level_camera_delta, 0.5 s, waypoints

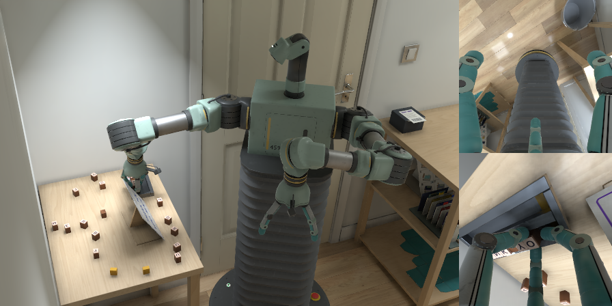R -324 1328 1716, -7 97 21, -67 11 -74, 21, tips 0 -19 146, 15 8 147, -16 10 146. L 203 1003 1144, 0 100 0, -93 0 -37, 142, tips 0 82 147, 71 -41 147, -71 -41 147. Base. Camera 1361, 2 56 83, 100 -4 0

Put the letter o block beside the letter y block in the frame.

R500498500500500500504t500499500i502501500m498501500 L500500499 B500500500
